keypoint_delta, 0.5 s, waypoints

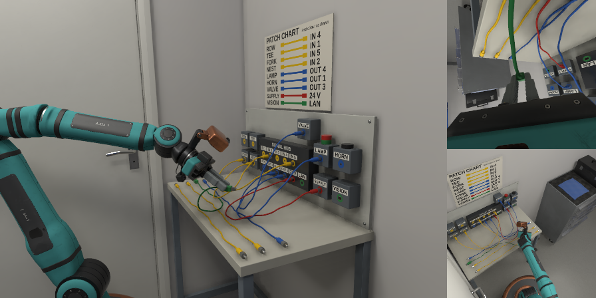R -9 269 884, 76 57 -31, 37 0 93, 15. Camera 406, -1 18 98, 100 3 0

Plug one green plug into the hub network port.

R500479546529499601500499576
